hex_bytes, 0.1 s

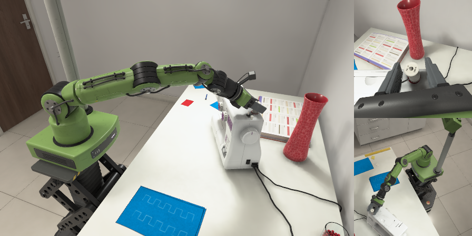R 324 480 787, 82 55 17, 20 0 -98, 50. Camera 788, 0 56 83, 100 0 0

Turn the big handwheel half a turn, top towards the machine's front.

8057FF7F2800800800772
